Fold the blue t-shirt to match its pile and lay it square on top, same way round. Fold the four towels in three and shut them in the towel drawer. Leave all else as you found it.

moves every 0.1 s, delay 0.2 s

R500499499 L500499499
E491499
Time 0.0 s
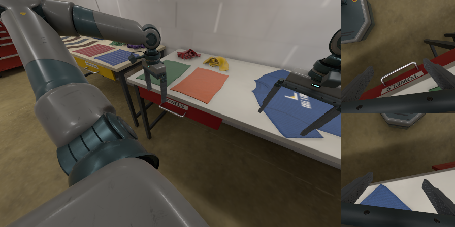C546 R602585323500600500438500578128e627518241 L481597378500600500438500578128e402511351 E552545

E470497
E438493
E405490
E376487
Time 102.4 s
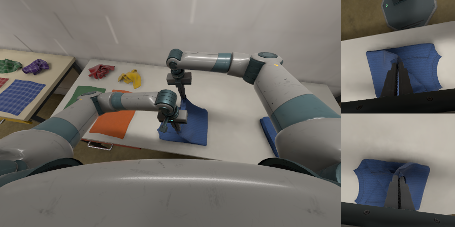C562 R519658363522597496596477486003e584579338 L511658307522597496404522514005e415612317 E500562

R481526500500499495500 L480527500500500494500
R482526500500499494500 L481527500499500494500
R482527500500500494500 L482527500499500494500
R482528500500500494500 L483528500499500494500
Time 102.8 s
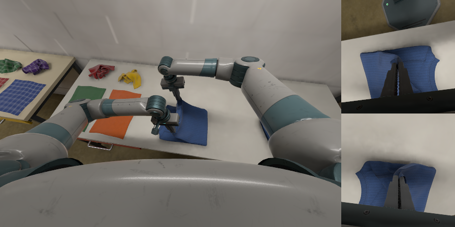C562 R513667364528596496595471486003e573583338 L504667307528596496405528514005e404615309 E500562

R484528501500500494500 L484528500499500493500
R485528501500500494500 L484528500499500493500
R486527501500500494500 L485528500499500493500e473500478
R487525501500500493500 L487526501499500493500e476499480
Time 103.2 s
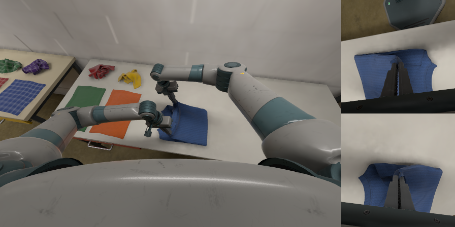C562 R507677364535593495592464487003e560588336 L499677308535593495407535513005e393617300 E500562

R488524501499500493500 L488524501499499493500e479499482
R490522500499499493500 L490522501499499493500
R492519500499499493500 L492519500499500493500
R494516500500499493500 L494517500499500493500
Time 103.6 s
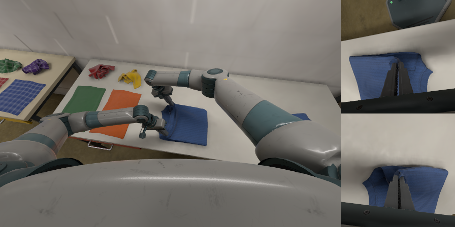C562 R502686365543590493589457487003e546593333 L494686308543590494411543513005e385617293 E500562

R496513500500500494500 L496514499499500494500
R497511500500500495500 L496512500500500495500
R498508500 L497509500500500496500
R499506500501500497500 L498506500
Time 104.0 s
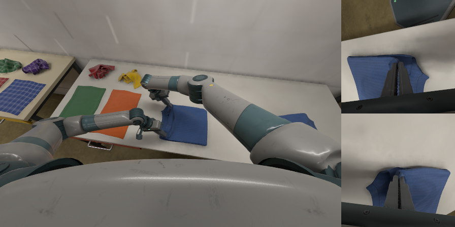C562 R500692365550586492586450488003e532597328 L492692309550587493414550512004e380617287 E500562

hold
R500501498500499499500 L500501499500500499500
hold
L501500499
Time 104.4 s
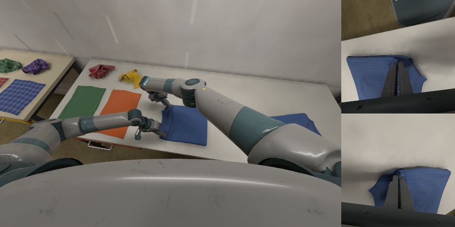C562 R499694365552585493584447487003e525598324 L491694309552585493416553512004e379617285 E500562

hold
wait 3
R503499498 L503499499
hold
hold
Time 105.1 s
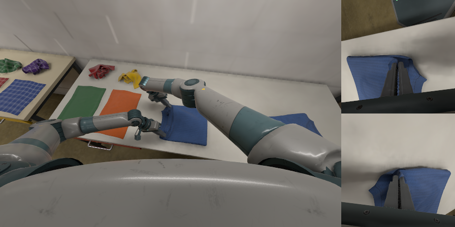C562 R499694365552585493584447488003e525599324 L491694309553585493416553512004e378617285 E500562

hold
hold
R502499499500500500519 L501499499500500500517
hold
hold
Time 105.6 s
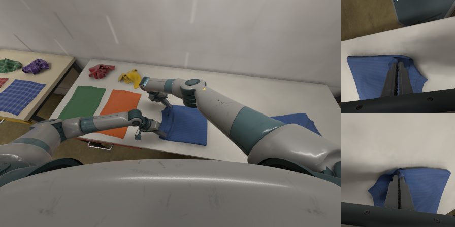C562 R500694365552585493584447488003e525599324 L492694309553585493416553512004e379617285 E500562

R501498498
hold
hold
hold
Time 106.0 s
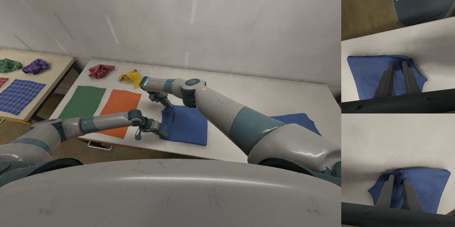C562 R500694365553585492584447488022e525599324 L492694309553585493416553512021e379617285 E500562

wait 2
R499498499 L498498499
R495496499 L495496500
R491494500 L491494500
R489491500 L489492501
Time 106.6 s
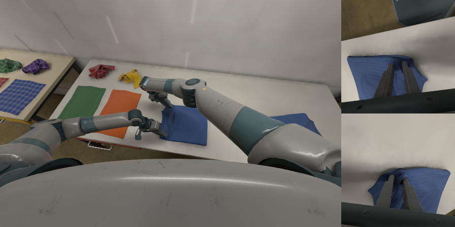C562 R500694365553585492584447488022e525599324 L492694309553585493416553512021e379617285 E500562

R489488500 L488489501
R490485500 L489486501
R491481500 L491482500
R493479500 L493479500
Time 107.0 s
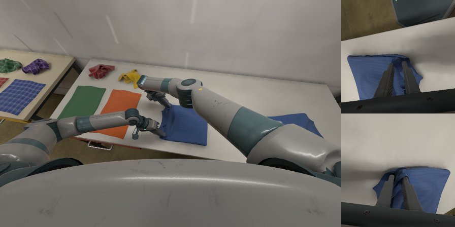C562 R496692366553585492584447488022e521597323 L488692309553585493416553512021e376615285 E500562

R496483500 L496483500
R499489499
hold
R501498498
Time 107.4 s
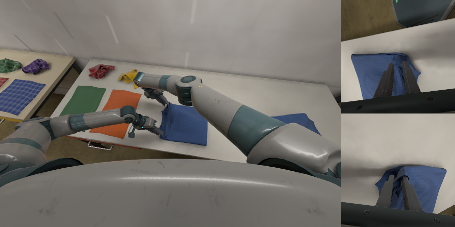C562 R493686366553585493584447488022e520594324 L485686310553585493416553512021e372611284 E500562

hold
hold
hold
hold
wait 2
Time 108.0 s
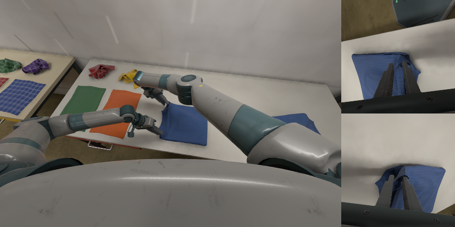C562 R493685366553585492584447488022e520594324 L485685310553585493416553512021e372611285 E500562

R507494497501500503503 L506494499501500503503
R513488495501500506506e544492521 L513488498501500506506
R523481493502501509500e568488528 L523481496501500510500
R530478492502501512500 L529479495502500512500
R537479490502501513504 L535479495502500514504
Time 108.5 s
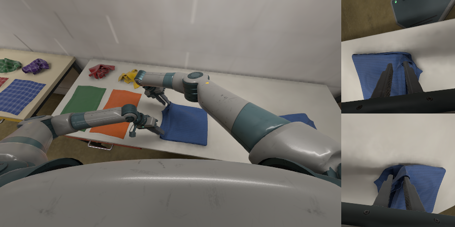C562 R496682366548587494587452488028e533592331 L488682309548587493414549512027e377612288 E500562

R543483490502500514500 L540484494503500515500e561512541
R547489489501500514504 L546490493503500515504e572513541
R551493489501501514500 L550495492503500514500
R552497490501501513504 L552498492502500513504
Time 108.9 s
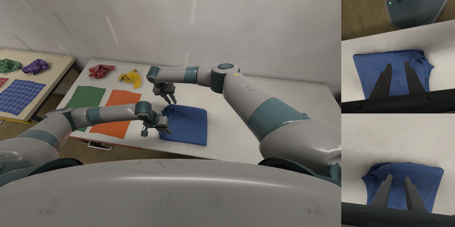C562 R506677363536593496592464487036e555590336 L498677308535593495408536513035e388616297 E500562

R553499490501501512500 L552500492502500512500
R553500490501500511503 L552500491502500511503
R553501490501500510500 L552501491502500510500
R552501490501500509503 L552501491502500509503e576500510
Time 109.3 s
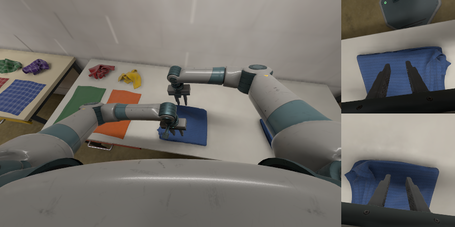C562 R523677360521598498597479486043e583589334 L515677306521598497403521514042e414620309 E500562

R552502491501500509500 L552501491502500509500e575497507
R550502491501500509503 L550502491502500509500
R548503492501500508500 L547502492502500508500
R542503492501500507500 L541502493501500507504
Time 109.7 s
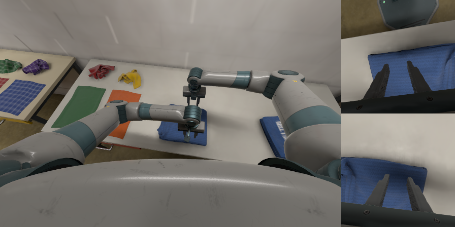C562 R541678358510600499598490486049e606588326 L533678304509600498401510514045e440621313 E500562

R534502494501500505500 L534502494501500505500
R525501495501500504500 L525502495501500503500
R516500497 L517501496501500502500
R509500498 L509500498
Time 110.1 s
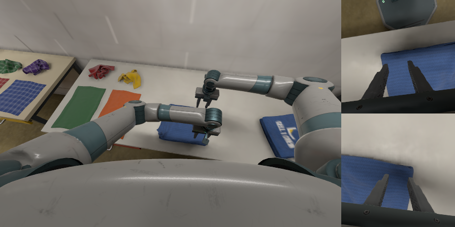C562 R554679356502600500599498486049e622586317 L546679302501600499401501514049e460620312 E500562

R504500498
hold
hold
R499499499500500500500
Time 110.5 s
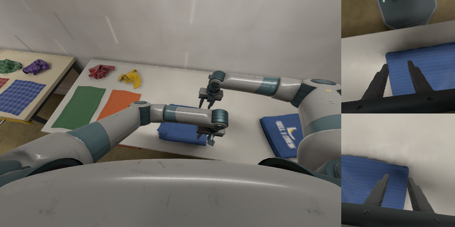C562 R558679356500600500599500486049e627586314 L550679302499600500401499514049e466620311 E500562

hold
hold
hold
R498499499
R497499500 L497499499
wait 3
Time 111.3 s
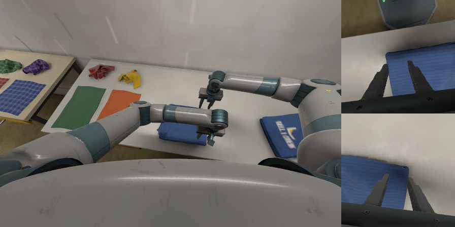C562 R558679356500600500599500486049e627586313 L550679302499600500401500514049e466620311 E500562

hold
R503503498500500501500e502498499 L503504498500500501500
R506509497500500502497 L507510498501500502496
R511517496500500503500 L512518497501500503500
R513524495501500504500 L515524496501500504500
